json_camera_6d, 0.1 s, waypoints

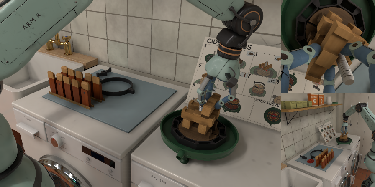R 211 24 718, -14 84 52, -83 -39 41, 32, tips 0 -21 148, 22 14 147, -21 15 146. Base. Camera 523, 1 -89 -46
{"arm": {"position": [0.211, 0.024, 0.718], "rotation": [-0.547, 0.373, -0.749, -0.825, -0.391, 0.407], "gripper": 0.032, "thumb": [0.000, -0.021, 0.148], "index": [0.022, 0.014, 0.147], "middle": [-0.021, 0.015, 0.146]}, "base": [0.000, 0.000, 0.000]}

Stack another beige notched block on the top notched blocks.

{"arm": {"position": [0.211, 0.025, 0.720], "rotation": [-0.554, 0.368, -0.747, -0.818, -0.408, 0.406], "gripper": 0.018, "thumb": [0.000, -0.008, 0.143], "index": [0.018, 0.006, 0.145], "middle": [-0.019, 0.007, 0.145]}, "base": [0.000, 0.000, 0.000]}
